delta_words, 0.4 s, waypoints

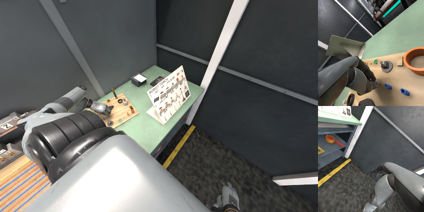R 308 712 -16, 0 100 1, 64 -1 77, 96, tips 17 -13 122, 29 106 123, 6 107 125, -18 107 121. L -408 689 465, 11 98 18, -99 10 10, 1, tips 17 -36 124, 24 -53 125, 6 -55 125, -13 -41 60. Base. Head 40 52. Camera 1546, 0 78 62, 100 0 0

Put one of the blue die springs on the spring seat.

R right 0t500500500i500500500m500500500r500500500 L right 95 up 62 away 84 tipaway 5 cw 3 tipleft 1 close 1t500496499i500502499m500503499r500500500 B500500500
